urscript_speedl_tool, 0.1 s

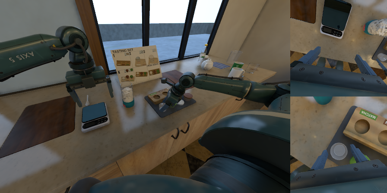R 110 402 424, -39 91 15, 34 -1 94, 72. L -198 250 304, 0 100 0, 87 0 49, 110. Base. Camera 445, 0 62 79, 100 0 0

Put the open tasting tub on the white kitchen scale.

speedl(in_tool([-0.001, 0.001, 0.004, 0.00, 0.00, 0.00]), a=5) # right
rq_move(104) # right
speedl(in_tool([0.000, 0.000, 0.000, 0.00, 0.00, 0.00]), a=5) # left
rq_move(0) # left
set_base([0.000, 0.000, 0.00])
